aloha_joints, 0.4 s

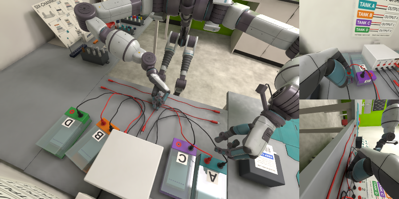R joints 122 43 -107 123 7 -41 21, 740 13 16, 82 -2 -57, 7 99 7, 0, tips 20 51 153, 25 66 155, 9 56 78. L joints 126 59 -90 86 97 -42 41, 905 300 142, 4 -57 -82, -100 -8 1, 5, tips 21 -40 153, 24 -76 155, 8 -54 93. Torso joints 299. Base. Camera 1173 101 632, -60 -17 -78, -33 94 4
[2.194, 1.034, -1.566, 1.508, 1.689, -0.737, 0.717, 0.04, 0.021, -0.040, 0.153, 0.024, -0.076, 0.155, 0.008, -0.054, 0.093, 2.132, 0.755, -1.875, 2.147, 0.122, -0.710, 0.362, 0.00, 0.020, 0.051, 0.153, 0.025, 0.066, 0.155, 0.009, 0.056, 0.078, 0.299, 0.000, 0.000, 0.000]

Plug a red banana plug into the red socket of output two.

[2.193, 1.033, -1.566, 1.507, 1.690, -0.737, 0.716, 0.05, 0.021, -0.040, 0.153, 0.024, -0.077, 0.155, 0.008, -0.054, 0.093, 2.129, 0.751, -1.877, 2.155, 0.126, -0.720, 0.361, 0.00, 0.022, 0.062, 0.150, 0.027, 0.053, 0.151, 0.009, 0.055, 0.079, 0.299, 0.000, 0.000, 0.000]
